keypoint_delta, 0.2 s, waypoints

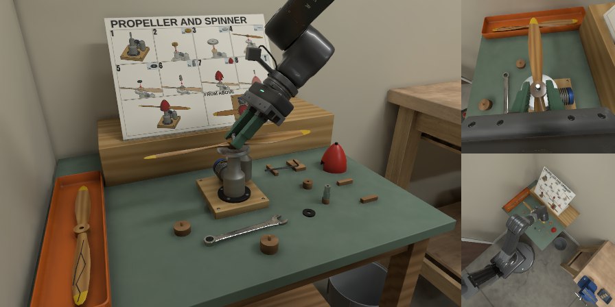R 5 249 608, -66 71 -25, -35 0 94, 26. Base. Camera 396, -1 42 91, 100 1 0

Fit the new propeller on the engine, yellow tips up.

R500500501506499484495500514 B500500500
